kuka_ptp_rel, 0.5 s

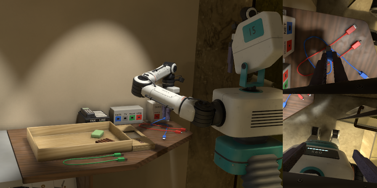R joints 154 18 -85 84 154 -114 84, 215 -50 359, 0 0 -100, 0 -100 0, 128. L joints 106 39 -91 90 102 -99 -18, 491 201 67, -1 1 -100, -94 -35 0, 15. Torso joints 204. Base. Camera -1368 1054 642, 91 -35 -22, -35 -94 4

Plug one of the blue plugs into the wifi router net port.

L: PTP_REL {A1 0.53, A2 -9.54, A3 -2.40, A4 -12.06, A5 0.83, A6 1.57, A7 42.00}
L: GRIP(0.4)
